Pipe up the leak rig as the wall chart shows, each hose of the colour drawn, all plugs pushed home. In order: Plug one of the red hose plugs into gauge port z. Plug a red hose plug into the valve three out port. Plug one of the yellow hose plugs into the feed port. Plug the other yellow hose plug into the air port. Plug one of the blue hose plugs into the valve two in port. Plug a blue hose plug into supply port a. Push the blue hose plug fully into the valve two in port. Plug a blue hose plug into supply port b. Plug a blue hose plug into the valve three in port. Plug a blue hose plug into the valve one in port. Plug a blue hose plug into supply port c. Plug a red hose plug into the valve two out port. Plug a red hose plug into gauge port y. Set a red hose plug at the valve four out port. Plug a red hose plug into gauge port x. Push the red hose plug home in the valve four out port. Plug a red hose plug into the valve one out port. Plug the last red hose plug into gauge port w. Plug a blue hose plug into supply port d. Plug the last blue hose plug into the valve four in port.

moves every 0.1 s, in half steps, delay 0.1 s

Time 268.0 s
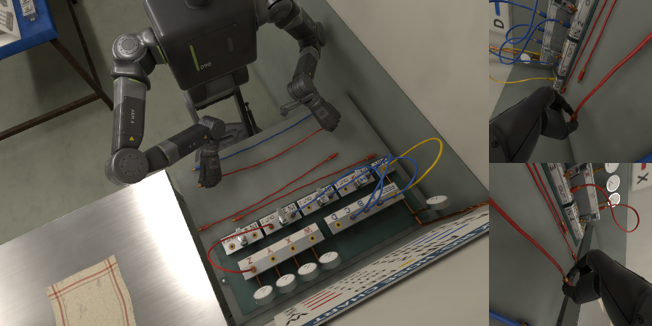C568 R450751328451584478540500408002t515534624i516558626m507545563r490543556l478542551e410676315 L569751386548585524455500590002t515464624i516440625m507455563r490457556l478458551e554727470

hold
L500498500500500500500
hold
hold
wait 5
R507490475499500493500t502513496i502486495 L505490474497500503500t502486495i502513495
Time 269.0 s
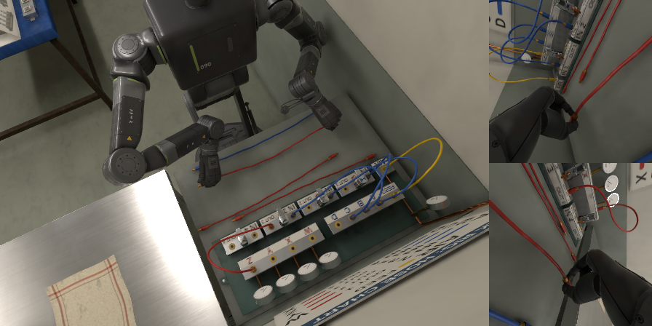C568 R450751329451585479540500408002t516534624i516558626m507545563r490543556l478542551e410676315 L569751386548585524456500590002t515464624i516440625m507455563r490457556l478458551e554727470

R514480449499502488500t502516494i503483493 L513480449490498507500t502483494i502516494
R510476439497504479500t502519493i503481492 L506472439480496511500
R501476445495506467500t502517494i503483493e434468505 L495470443473496516500t503483494
R493476453493506462500t502519493i503482492e423476511 L488472450469496519500
R491476458493506462500t502517494i503483494e420484516 L486472454467494520500
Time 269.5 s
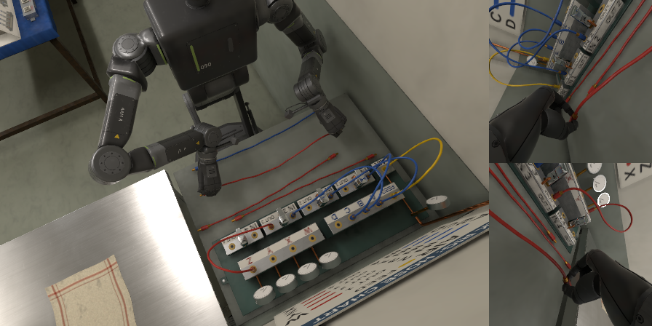C568 R453747318463590478537493408002t515534624i516558626m507545563r490543556l478542551e400670315 L570747374541590514453507588001t515464624i516440625m507455563r490457556l478458551e553730462

R492478461495506463500e420490521 L482474457467494520500
R492476459495506463500e420492525 L481472454468494521500
R491476458495508463500e426492528 L480472451471494520500
R489474457497508463500e429490531 L478472448471492520500
R489472457499508464500 L474468442472492522500
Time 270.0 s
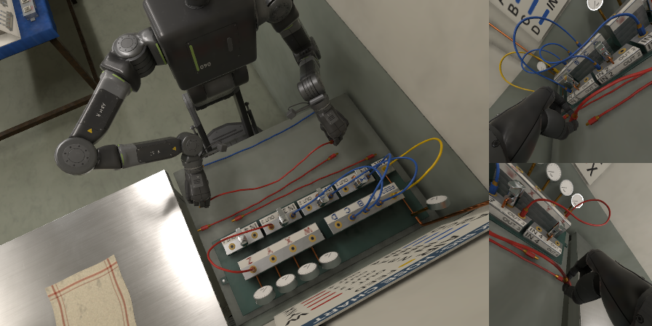C568 R452741306497597475525476406002t515535624i517558626m507545563r490543556l478542551e376666322 L564739359522597487445524580001t515464624i516440625m507455563r490457556l478458551e546735454

R487470457501510465500 L469466438471490524500
R486470454501510463500 L465464431473490525500
R486468454501512463500 L461462427475490526500
R485468456503512464500t503518493i503481492 L459462426475490526500e465506427
R486468458505512465500t503516494i502483493 L457462425475488526500e491496434
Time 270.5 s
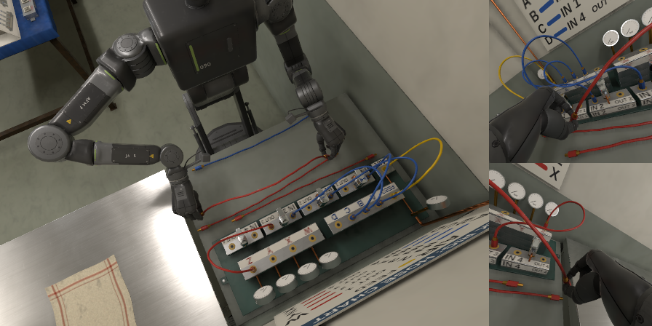C568 R450734295523594475509472404002t515535624i516558626m507545563r490543556l478542551e363665330 L556731343505594467434528569001t515464624i516440625m507455563r490457556l478458551e538739440

R486468463508514464500 L457464425477488527500e511486437
R487470470510514465500t503517494 L455466425479486528500e510484434
R490470473509516467500 L452468423480486530500t502483494e510480430
R490474478510516469500 L450472422482484529500e513474429
R490476484512516470500 L446472420484484530500t502479492i503520492e514468425
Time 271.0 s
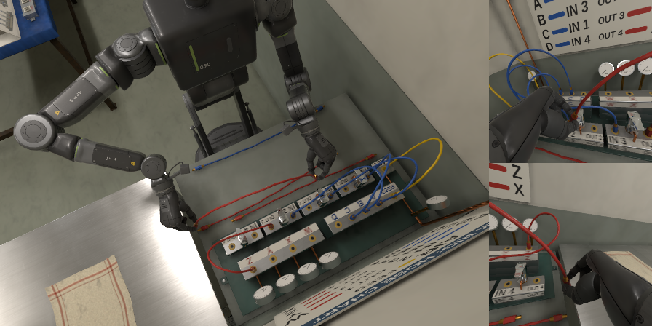C568 R447727285548585477489480403002t516534624i516558626m507545563r490543556l478542551e354664337 L543722321488584448420523555001t515464624i516440625m507455563r490457556l478458551e538736422

R490478489512516470500 L445472422485484528500t503475490i504523490e510464425
R494478493510518474500 L443474419488484527500t504472488i505526488e507458422
R497478497510516478500 L441478418489484524500t505469485i506530485e503452418
R501482503509514484500 L439480417494486517500t506467483i503533482e500442414
R504486506508514493500 L439486417498488510500t508466482i506535481e483442413
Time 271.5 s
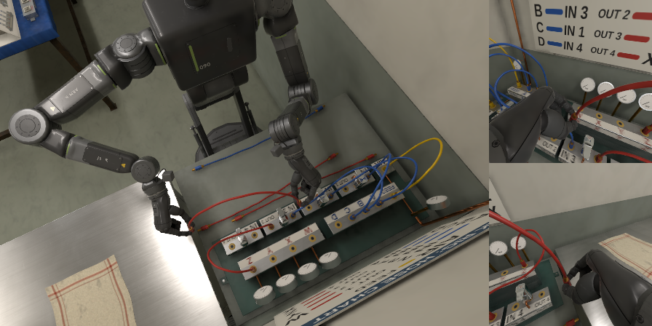C568 R445720282565572476470496405002t516534624i516558626m507545563r490543556l478542551e351664341 L526715296477572435408507539000t513462624i516440625m507455563r490457556l478458551e541723397

R505488509505512498500 L442492414500490504500e455448420
R505490509504508502500 L443506412501492503500e448448426
R504492506502504501500 L450520411e465438431
L461534416e480432438
L475540434e484442453
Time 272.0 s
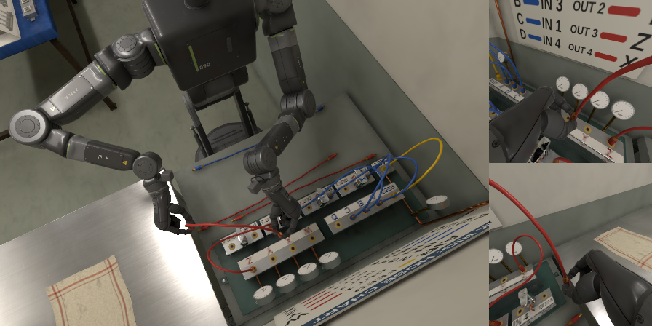C568 R446718283564572474463500407002t516534624i516558626m507545563r490543556l478542551e352663339 L513716275480572433406503533000t513462624i516440625m507455563r490457556l478458551e533711381

R503496503 L485538456e485458467
L492536474e489474480
L495532487e494484489
L498522495502500501500e497486492
L500510500t509469484i506532483e499488493
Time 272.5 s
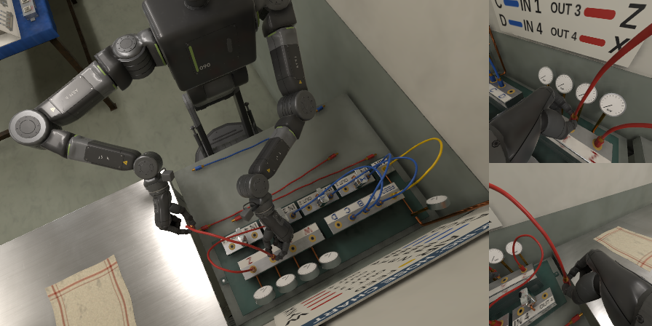C568 R446718283564572474463500407002t516534624i516558626m507545563r490543556l478542551e352663339 L508726263480572433406504533000t513462624i516440625m507455563r490457556l478458551e530701374

Lt508476490i504525489m500500499
Lt507484494i503517493r500499499l500500499
Rt501517494 Lt505485494
Li501517493
Ll500500501
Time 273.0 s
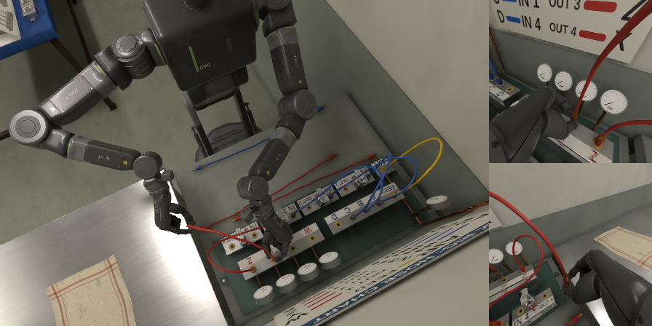C568 R446718283564572474463500407002t516534624i516558626m507545563r490543556l478542551e352663339 L508728262479572434406503533001t517463624i517440625m507455562r490456555l478458550e530700373

hold
R502496505 L503496503m500500501r500501501
L502496505
L502496505
Lt501484494i503516494l501500500
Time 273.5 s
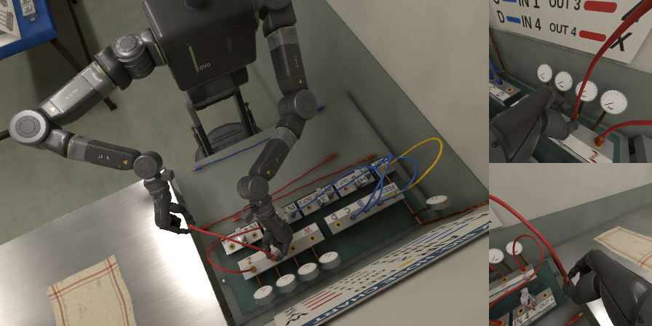C568 R446718283564572474463500407002t516534624i516558626m507545563r490543556l478542551e352663339 L508728262479572434406503533001t518463624i516440625m507455562r490457556l478458551e531700373

hold
hold
L500502504498500495500
L500506504495500491500e501496498
L500510504494500489500t500484495i502517494
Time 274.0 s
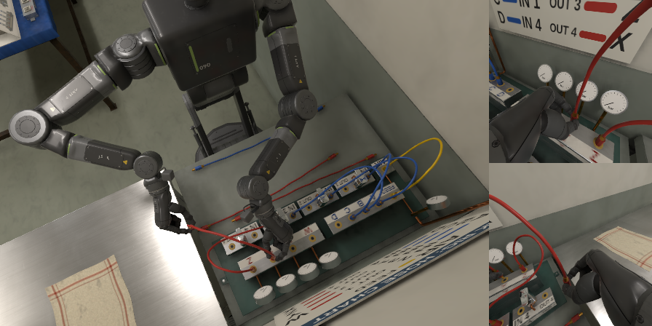C568 R446718283564572474463500407002t516534624i516558626m507545563r490543556l478542551e352663339 L509728263480572434406504533001t517463624i516440625m507455563r490457556l478458551e531700373

L502508505494500489500e502494496
L500506504497500492500e502490495
hold
L501498503e501488494
L500500504e502488495
